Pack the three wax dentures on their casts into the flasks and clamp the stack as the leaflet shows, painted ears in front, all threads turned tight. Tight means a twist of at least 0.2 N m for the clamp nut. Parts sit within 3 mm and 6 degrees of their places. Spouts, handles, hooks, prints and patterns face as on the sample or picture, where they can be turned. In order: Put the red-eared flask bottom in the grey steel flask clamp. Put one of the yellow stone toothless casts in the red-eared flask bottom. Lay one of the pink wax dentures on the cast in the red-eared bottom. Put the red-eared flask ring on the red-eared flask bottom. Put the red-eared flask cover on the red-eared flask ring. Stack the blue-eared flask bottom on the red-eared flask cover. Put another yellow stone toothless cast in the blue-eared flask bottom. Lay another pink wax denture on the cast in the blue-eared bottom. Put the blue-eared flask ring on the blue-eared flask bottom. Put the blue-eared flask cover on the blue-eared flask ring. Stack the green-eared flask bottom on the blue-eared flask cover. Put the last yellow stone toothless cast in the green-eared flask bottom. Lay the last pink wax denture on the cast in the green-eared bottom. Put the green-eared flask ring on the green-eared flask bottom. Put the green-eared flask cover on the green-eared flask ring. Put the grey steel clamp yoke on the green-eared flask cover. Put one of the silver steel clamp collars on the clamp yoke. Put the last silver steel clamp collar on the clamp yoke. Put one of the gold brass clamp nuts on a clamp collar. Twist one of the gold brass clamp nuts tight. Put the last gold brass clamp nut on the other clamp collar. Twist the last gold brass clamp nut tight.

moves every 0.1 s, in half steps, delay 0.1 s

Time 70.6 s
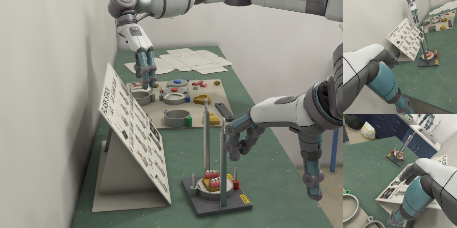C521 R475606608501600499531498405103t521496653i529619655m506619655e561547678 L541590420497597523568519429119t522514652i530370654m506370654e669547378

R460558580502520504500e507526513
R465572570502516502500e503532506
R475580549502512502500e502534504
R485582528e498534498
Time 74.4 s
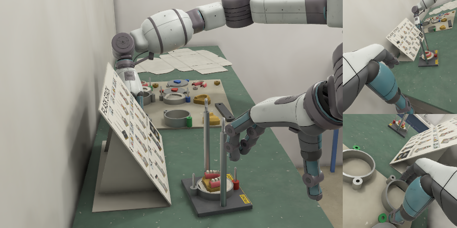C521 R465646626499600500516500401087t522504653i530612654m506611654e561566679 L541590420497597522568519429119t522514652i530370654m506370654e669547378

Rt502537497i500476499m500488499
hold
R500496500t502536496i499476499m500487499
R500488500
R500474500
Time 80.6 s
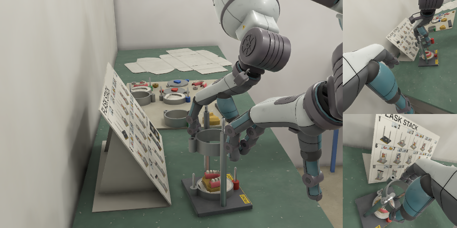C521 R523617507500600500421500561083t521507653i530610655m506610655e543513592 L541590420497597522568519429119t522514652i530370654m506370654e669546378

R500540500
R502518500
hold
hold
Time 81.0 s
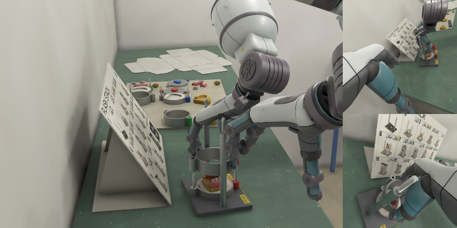C521 R523627507500600500421500562083t521507653i530610655m506610655e541519589 L541590420497597522568519429119t522514652i530370654m506370654e669547378

R500498500
hold
R500504500
R500510498
R500516498502502500500
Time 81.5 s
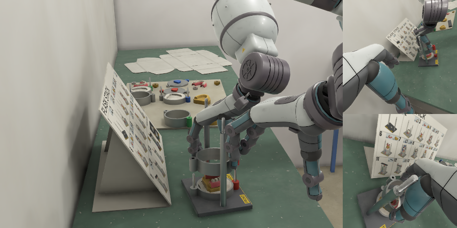C521 R523628507500600500421500562083t521507653i530610655m506610655e541519589 L541590420497597522568519429119t522514652i530370654m506370654e669546378

R500516498
R500518500
R500520500e490528505
R500524502e487540509
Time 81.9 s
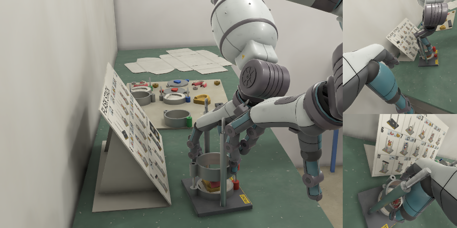C521 R523631506500600501422500562083t521507653i530610655m506610655e540521588 L541590420497597522568519429119t522514652i530370654m506370654e669547378

R500526502e487542509
R500524500
R500522498
R500518498
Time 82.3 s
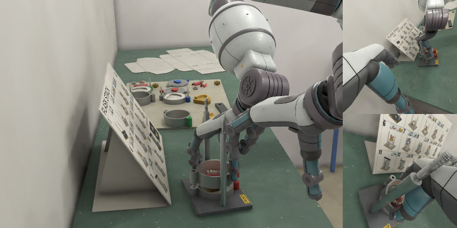C521 R523636507500600501422500562083t521507653i530610655m506610655e538529589 L541590420497597522568519429119t522514652i530370654m506370654e669546378

R500512500
hold
hold
R500500500
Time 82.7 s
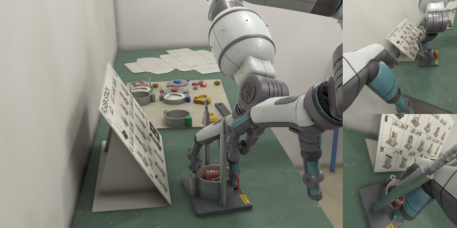C521 R523639507500600501422500562083t521507653i530610655m506610655e538531588 L541590420497597523568519429119t522514652i530370654m506370654e669546378

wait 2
Rt503536496i498476498m501487498
Rt501518500i499488500m501494500
Rt499500500i501500500m500500501
Rt499500500i501500500m500501500
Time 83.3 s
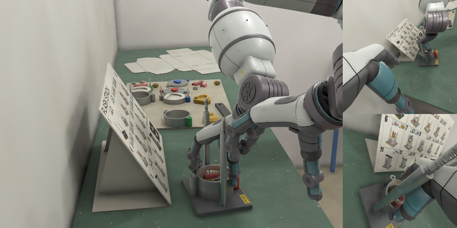C521 R523639507500600501422500562084t522506653i529611655m506610655e538531588 L541590420497597523568519429119t522514652i530370654m506370654e669546378

Rt499500500i500501500
Rt500501500m500501499
Rt501500500i500501500m500501500
Rt500496500i500505500m500505500
Rt500491500i500509500m500507500
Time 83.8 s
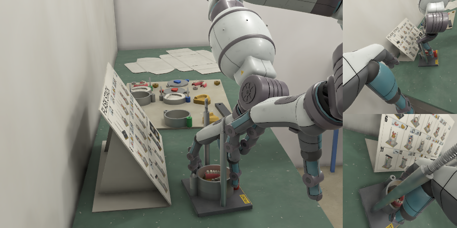C521 R523639506500600501422500562089t521504653i530613654m506613655e538531588 L541590420497597523568519429119t522514652i530370654m506370654e669546378

Rt500493500i500506500m500505500
Rt500498500i500501500
Ri500498500
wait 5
R500494500
R500486500
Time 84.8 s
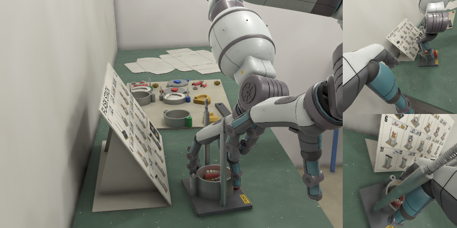C521 R523639507500600501422500562101t521497653i530618655m506619655e538531588 L541590420497597522568519429119t522514652i530370654m506370654e669546378

R500468500
R500448500e507468511
R500426500e512452515
R500412500e514446519
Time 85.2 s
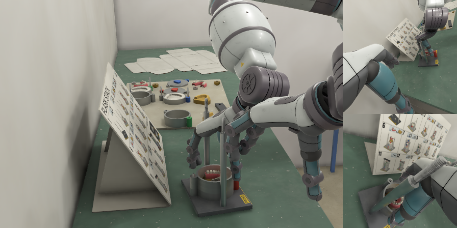C521 R523633507500600501422500562101t521497653i530618655m506619655e538527590 L541590420497597523568519429119t522514652i530370654m506370654e669547378

R500402500e518440518
R500404502e518444520
R500402500e518448522
R500400500e520448520
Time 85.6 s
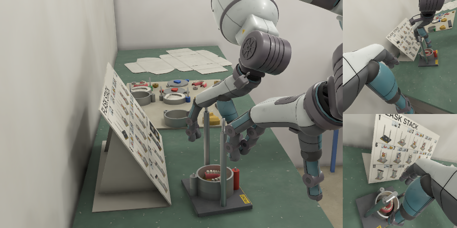C521 R523613507500600501422500562101t521497653i530618655m506619655e542515594 L542590420497597523568519429119t522514652i530370654m506370654e669547378

R500408500e520452518
R500418500e519458512
R500436500e515468511
R500458500
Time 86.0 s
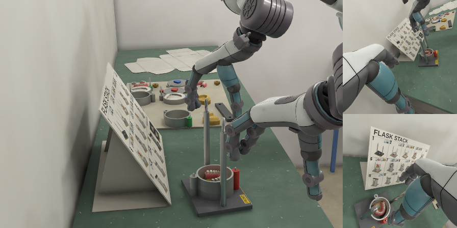C521 R523593507500600501422500562101t521497653i530618655m506619655e546505598 L541590420497597523568519429119t522514652i530370654m506370654e669547378

R498478500
R498492500
hold
hold
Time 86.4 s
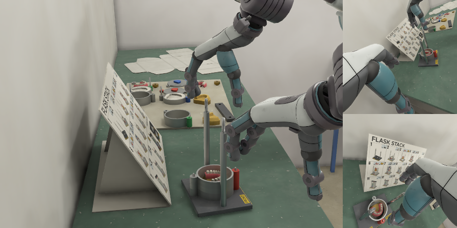C521 R523587507500600501422500562101t521497653i530618655m506619655e547502599 L541590420497597523568519429119t522514652i530370654m506370654e669546378

hold
Ri499500500m500498500
Rt500498500i497503500m500483497
Rt501494500i495507500m501452478
Rt500491499i493508499m502446456
Rt500492498i494506498m502460451
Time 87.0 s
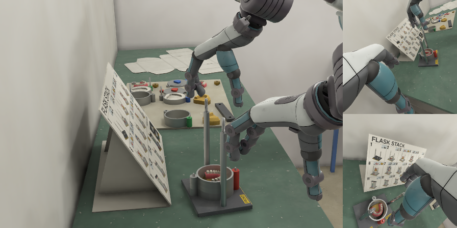C521 R523587507500600501422500562094t521494653i527623655m506594648e547502599 L541590420497597522568519429119t522514652i530370654m506370654e669546378

Ri497503499m502484468
hold
Rt500499500m500499492
Rm500500494
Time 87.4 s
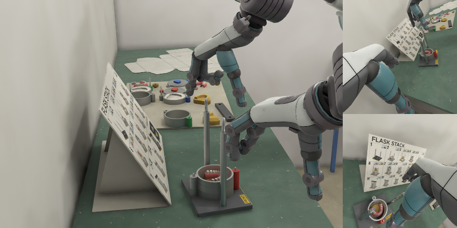C521 R523587507500600501422500562085t521487652i522629653m508554599e547502599 L541590420497597522568519429119t522514652i530370654m506370654e669546378

hold
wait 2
Ri500496501
R499492506t500503501i500490502
R498482520500498500500t500507501i500488501
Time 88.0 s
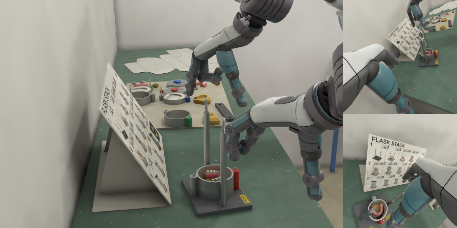C521 R523587507500600501422500562085t521486652i522628653m508554593e547502599 L541590420497597522568519429119t522514652i530370654m506370654e669546378

R495478549500496500500t500510501i500489500
R491482577500492500500t500510501i500490500e510488581
R488490600500486500500t500510500i500490500e515490607
R487498610500480500500t500510500i500490497e518498625
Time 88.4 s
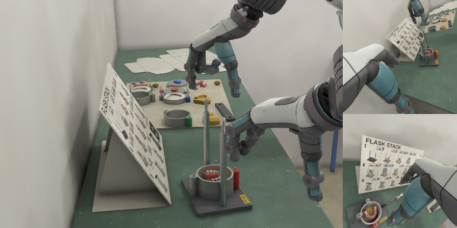C521 R522584516500600501420500560066t521497653i522612654m508554593e549500609 L541590420497597523568519429119t522514652i530370654m506370654e669546378

R487504610500472500500t500510500i500490491e523508636
R488508608500468498500t500509499i502491486e532514640
R490510599500464498500t501510493i503491484
R491510589500462500500t501511486i502491490
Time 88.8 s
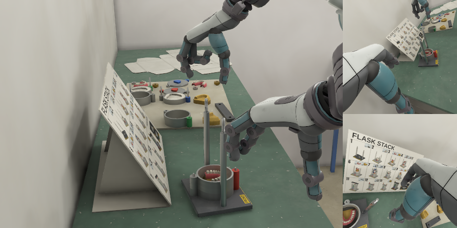C521 R519584539500600501410500543046t521509653i523597645m508554593e554501637 L541590420497597523568519429119t522514652i530370654m506370654e669546378

R490512583500462500500t502510482i501496496
R490514583500464500500t501508487i500497500e552538620
R490516581500464500500i500499500e557540615
R492516581500462500500t500503498e563546610
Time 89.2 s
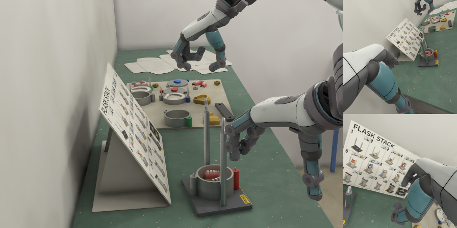C521 R517587558500600501401500517028t524524635i525589635m508554593e563509664 L541590420497597523568519429119t522514652i530370654m506370654e669546378

R492518581498462500500e569554608
R490520581498462498500t500502500e574554603
R490518581500462500500e575556593
R490518581500462500500e579556587
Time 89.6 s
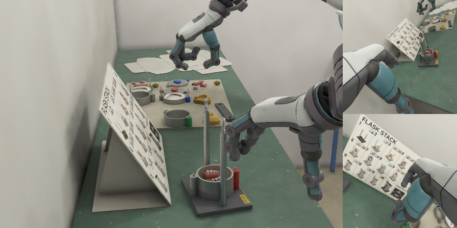C521 R515591575500600501401500489025t524527633i525588635m508554593e577519687 L541590420497597523568519429119t522514652i530370654m506370654e669546378

R492520581498462500500e580554575
R490520581498462500500
R490518581500464500500
R490520581500464498500
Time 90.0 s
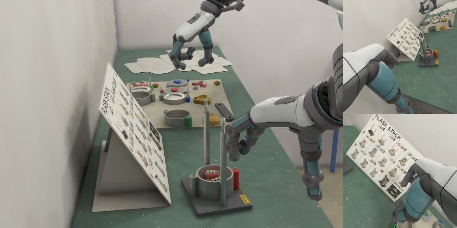C521 R513594592499600501408499461024t524527634i525588635m508554593e594531703 L541590420497597523568519429119t522514652i530370654m506370654e669546378

R490518579500462498500
R490520579500462500500e555536533
R490520581500462500500e549528525
R490518581500462500500e540526520
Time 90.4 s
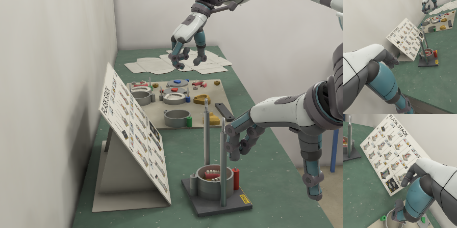C521 R511599609499600501422500438024t524527634i525588635m508554593e607540712 L541590420497597523568519429119t522514652i530370654m506370654e669546378

R488518582500462500500
R488518582500462500500
R490520581500462498500
R490520579500462500500
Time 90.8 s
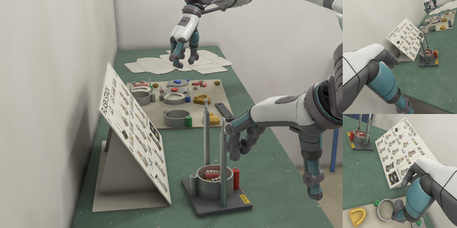C521 R509603627499600500442499419024t524527634i525588635m508554593e614546715 L542590420497597523568519429119t522514652i530370654m506370654e669547378

R490520579500460500500e500506500
R490520581502460500500e490500497
R488518580502462500500
R490522579502462498500
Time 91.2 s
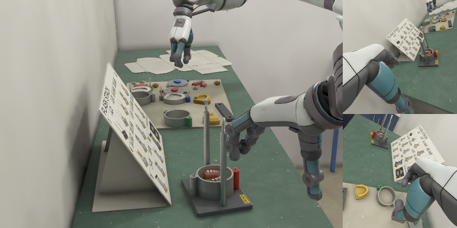C521 R507606644498600499467498406024t524528634i525588635m508554593e614548716 L541590420497597522568519429119t522514652i530370654m506370654e669546378

R488520582502462498500
R488518582502462500500
R490520579502462500500e467498487
R490520581502462500500e460492484
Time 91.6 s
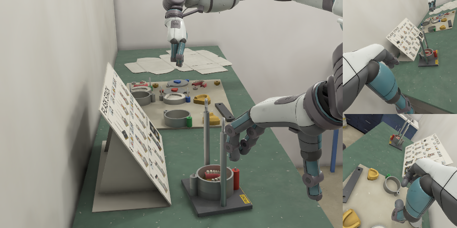C521 R505611661499600498494498400024t524528634i525588635m508554593e610550714 L541590420497597522568519429119t522514652i530370654m506370654e669546378

R488520584504462500500
R488520586504462500500
R487522592504462498500
R486526602504464498500e445504471
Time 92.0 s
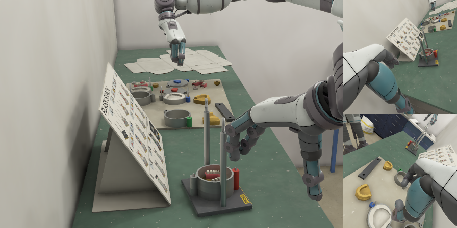C521 R503615679498600497522497402024t524528634i525588635m508554593e602550711 L541590420497597522568519429119t522514652i530370654m506370654e669547378

R486532606504470500500e445502471
R486536604504476500500e445510469
R489544590504482500500e447516469
R489550571506488497500
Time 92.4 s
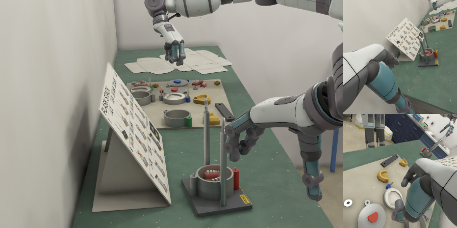C521 R500621700499600496543497410024t524528634i525588635m508554593e591552705 L541590420497597522568519429119t522514652i530370654m506370654e669547378

R494546543
R498536516
R498518502
hold
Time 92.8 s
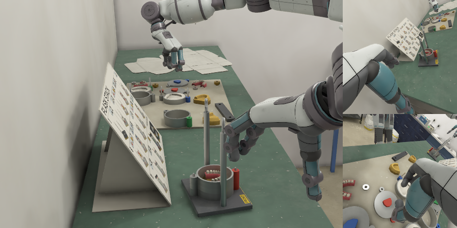C521 R499630711500600497547498412024t524528634i525588635m508554593e584556701 L541590420497597522568519429119t522514652i530370654m506370654e669546378

hold
hold
R500510500
R500524500
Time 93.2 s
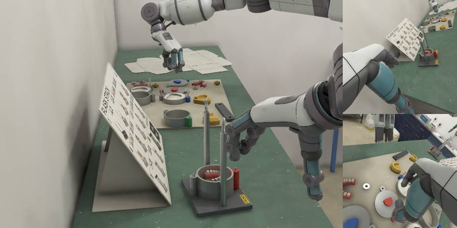C521 R499631710500600498547499412024t524528634i525588635m508554593e584556700 L541590420497597523568519429119t522514652i530370654m506370654e669546378

R500546498500498500500
R500564496
R500572496e489524489
R500564500
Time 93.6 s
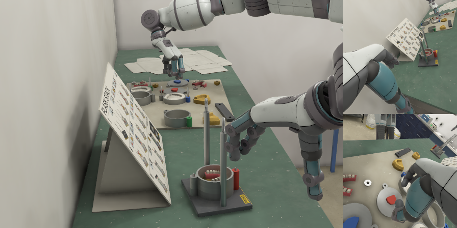C521 R499640710500600498548499412024t524528634i525588635m508554593e583560699 L542590420497597522568519429119t522514652i530370654m506370654e669546378

R500546500
R502530500
R500512500
hold
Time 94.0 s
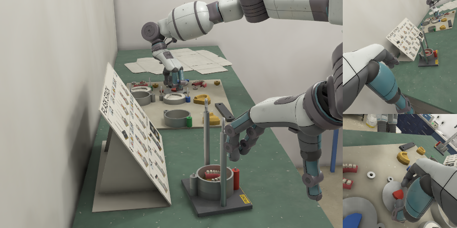C521 R499650710500600498548498412024t524528634i525588635m508554593e580564697 L541590420497597522568519429119t522514652i530370654m506370654e669546378

hold
hold
Rt500503500i500496500
Rt501505500i501495500
Ri501495500
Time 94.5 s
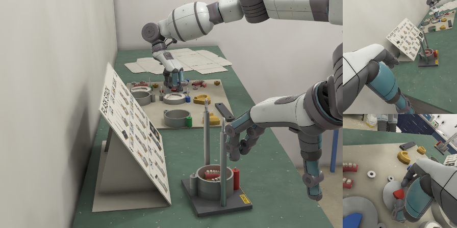C521 R499651710500600498548499412022t524528634i525587635m508554593e580565697 L541590420497597522568519429119t522514652i530370654m506370654e669546378

Rt500503500i500495500
Ri501495500
Rt500502500i501495500
Rt500503500i500498500
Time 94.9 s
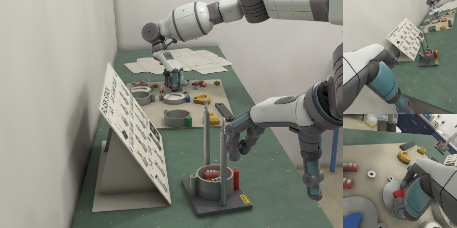C521 R499651710500600498548499412014t524533634i526581635m508554593e580565697 L541590420497597523568519429119t522514652i530370654m506370654e669546378

Rt500501499i500498499
R500500500t501505497i501494497m500500497
Rt501509496i502489495m500499496
R500496500t501511496i502488495m500500496
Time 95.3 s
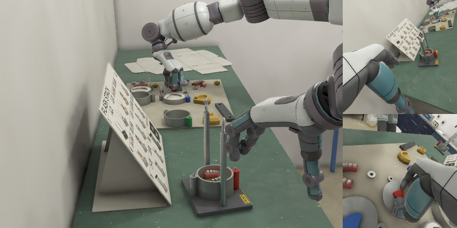C521 R499651710500600499548499412014t524533633i526580636m508554592e580565697 L541590420497597523568519429119t522514652i530370654m506370654e669546378

R500490500t500512495i502487494m500500496
R500476500m500500496
R500460500m500500496
R500454500m500500496
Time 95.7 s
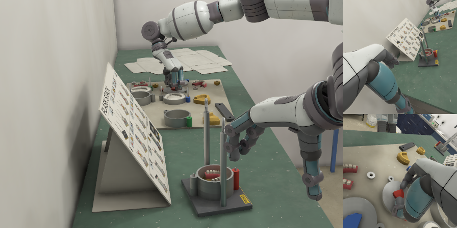C521 R499649710500600498548499412013t525533634i526580636m508554586e581564698 L541590420497597522568519429119t522514652i530370654m506370654e669546378

R500460500
R500476500m500500496
R500490500
hold
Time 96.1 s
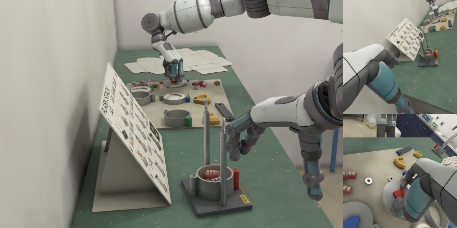C521 R499641710500600498548499412013t525534634i526580636m508554582e583561699 L542590420497597523568519429119t522514652i530370654m506370654e669546378

Rm500501498
hold
R500492500e502492500
R500480500e504486502
